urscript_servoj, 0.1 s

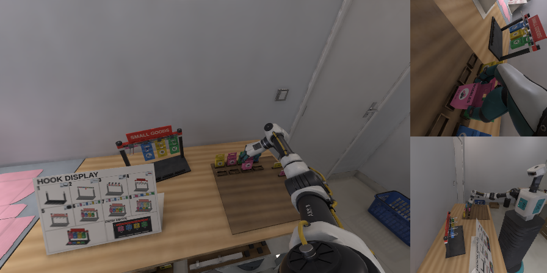R joints 34 56 56 84 -88 -101, 459 -587 103, 29 -11 -95, 35 94 0, 50, tips 15 15 124, 24 80 125, 7 80 125, -10 40 62, -21 40 56. Torso joints 371. Base. Head -31 33. Camera 80 -53 672, 71 -43 -56, -51 -86 1
servoj([0.5848, 0.9805, 0.9778, 1.4705, -1.5433, -1.7560])
rq_move(123)
set_thumb([0.015, 0.015, 0.124])
set_index([0.024, 0.080, 0.125])
set_middle([0.007, 0.080, 0.125])
set_ring([-0.010, 0.040, 0.062])
set_little([-0.021, 0.040, 0.056])
set_torso([0.371])
set_base([0.000, 0.000, 0.0000])
set_head([-0.5379, 0.5679])

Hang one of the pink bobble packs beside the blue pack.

servoj([0.5045, 1.0015, 1.2123, 1.5060, -1.5286, -1.5376])
rq_move(161)
set_thumb([0.016, 0.029, 0.122])
set_index([0.023, 0.072, 0.124])
set_middle([0.006, 0.073, 0.124])
set_ring([-0.010, 0.040, 0.059])
set_little([-0.020, 0.040, 0.055])
set_base([0.000, 0.000, 0.0001])
